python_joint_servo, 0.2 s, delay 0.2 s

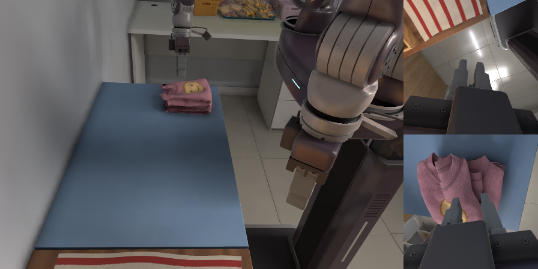R joints 38 62 4 96 27 33 -66, 391 -372 880, -1 32 -95, 7 -94 -32, 34. L joints 46 -6 36 127 0 24 -80, 221 352 1050, -1 0 -100, -57 -82 0, 15. Torso joints 806. Base. Camera 410 660 1391, -9 -79 -60, -100 5 7
right.servo_j([0.655, 1.079, 0.069, 1.671, 0.474, 0.584, -1.154])
right.gripper.move(0.034)
left.servo_j([0.795, -0.110, 0.622, 2.221, -0.004, 0.413, -1.397])
left.gripper.move(0.015)
torso.move(0.806)
base.move(0.000, 0.000, 0.000)

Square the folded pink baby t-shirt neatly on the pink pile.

right.servo_j([0.637, 1.041, 0.089, 1.726, 0.429, 0.502, -1.151])
right.gripper.move(0.031)
